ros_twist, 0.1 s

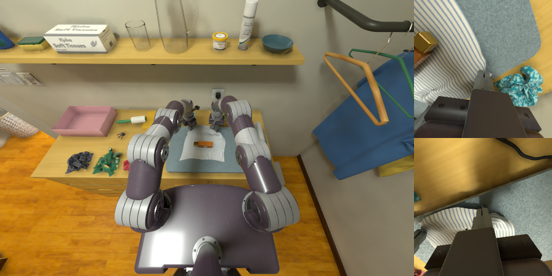R 591 -61 945, 4 0 -100, -18 -98 -1, 2. L 590 114 945, 3 -1 -100, 74 67 1, 2. Base. Head 0 57. Camera 14 0 1721, 54 0 -84, 0 -100 0

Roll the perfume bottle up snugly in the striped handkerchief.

right_twist: {linear: {x: 0.031, y: 0.002, z: -0.052}, angular: {x: 0.00, y: 0.14, z: 0.00}}
right_gripper: {position: 0.001}
left_twist: {linear: {x: 0.029, y: 0.003, z: -0.050}, angular: {x: 0.02, y: 0.11, z: -0.02}}
left_gripper: {position: 0.001}
cmd_vel: {linear: {x: 0.000, y: 0.000}, angular: {z: 0.00}}
head: {pan: 0.00, tilt: 0.00}
